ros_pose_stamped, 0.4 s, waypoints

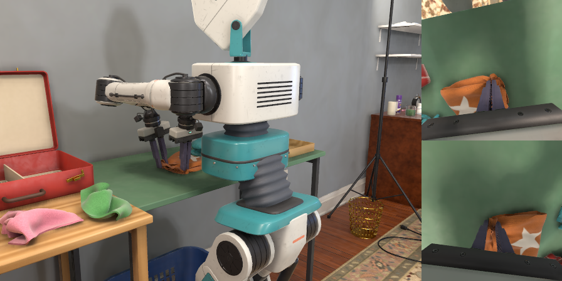R 487 3 17, -8 -18 -98, -2 -98 18, 21. L 368 -17 25, 17 -7 -98, 3 100 -7, 3. Base. Camera -709 878 421, 70 -68 -20, -69 -72 0
right_pose: {position: {x: 0.4870, y: 0.0026, z: 0.0172}, orientation: {x: 0.995, y: -0.013, z: -0.038, w: 0.092}}
right_gripper: {position: 0.0215}
left_pose: {position: {x: 0.3684, y: -0.0175, z: 0.0253}, orientation: {x: 0.013, y: 0.995, z: -0.034, w: 0.088}}
left_gripper: {position: 0.0031}
base: {forward: 0.0000, left: 0.0000, turn_left: 0.000}

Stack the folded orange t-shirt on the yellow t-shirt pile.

right_pose: {position: {x: 0.4867, y: -0.0048, z: 0.0144}, orientation: {x: 0.995, y: -0.014, z: -0.036, w: 0.095}}
right_gripper: {position: 0.0071}
left_pose: {position: {x: 0.3690, y: -0.0175, z: 0.0249}, orientation: {x: 0.013, y: 0.996, z: -0.034, w: 0.087}}
left_gripper: {position: 0.0000}
